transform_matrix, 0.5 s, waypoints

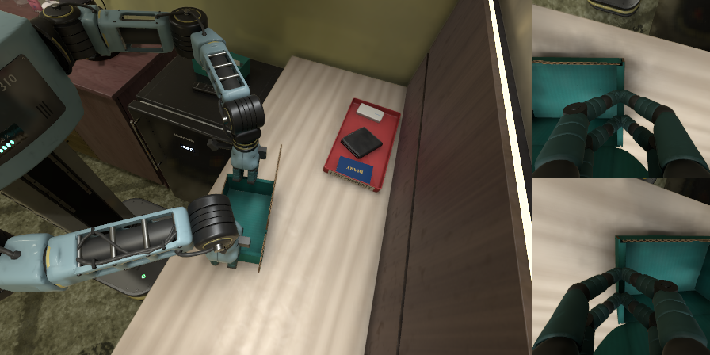R 589 -25 944, -2 12 -99, -23 96 12, 0, tips 19 -4 130, 19 5 130, -19 5 130, -19 -5 130. L 545 175 943, 1 0 -100, -22 98 -1, 0, tips 19 4 130, 19 -6 130, -19 -5 129, -19 5 131. Base. Camera 711 -170 1534, -17 51 -84, 93 37 4
right matrix: -0.972 -0.234 -0.019 0.589 -0.235 0.964 0.121 -0.025 -0.010 0.123 -0.992 0.944; gripper: 0.000; thumb: 0.019 -0.004 0.130; index: 0.019 0.005 0.130; middle: -0.019 0.005 0.130; ring: -0.019 -0.005 0.130
left matrix: -0.976 -0.217 0.013 0.545 -0.218 0.976 -0.004 0.175 -0.012 -0.007 -1.000 0.943; gripper: 0.000; thumb: 0.019 0.004 0.130; index: 0.019 -0.006 0.130; middle: -0.019 -0.005 0.129; ring: -0.019 0.005 0.131
base: 0.000 0.000 0.000

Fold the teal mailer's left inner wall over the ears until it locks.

right matrix: -0.972 -0.234 -0.024 0.591 -0.236 0.965 0.116 -0.024 -0.004 0.119 -0.993 0.938; thumb: 0.019 0.021 0.114; index: 0.019 -0.030 0.102; middle: -0.019 -0.030 0.103; ring: -0.019 0.029 0.104
left matrix: -0.974 -0.227 -0.003 0.546 -0.227 0.974 0.002 0.175 0.002 0.002 -1.000 0.938; thumb: 0.019 -0.021 0.114; index: 0.019 0.028 0.104; middle: -0.019 0.031 0.103; ring: -0.019 -0.031 0.101
